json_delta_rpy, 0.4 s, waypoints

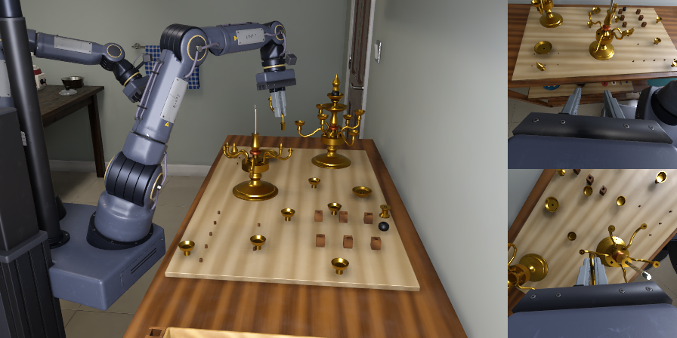R 467 -440 249, -12 -20 -97, -84 54 0, 7. L 418 -67 229, 7 -68 -73, -99 -11 0, 42. Base. Camera -794 -830 581, 87 33 -36, 35 -94 0

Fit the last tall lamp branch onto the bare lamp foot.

{"right": {"position": {"x": 6.5, "y": 39.6, "z": -24.6}, "rotation": {"roll": 0.0, "pitch": -0.1, "yaw": -17.5}, "grip": 0.00}, "left": {"position": {"x": 0.1, "y": 0.3, "z": 0.0}}}
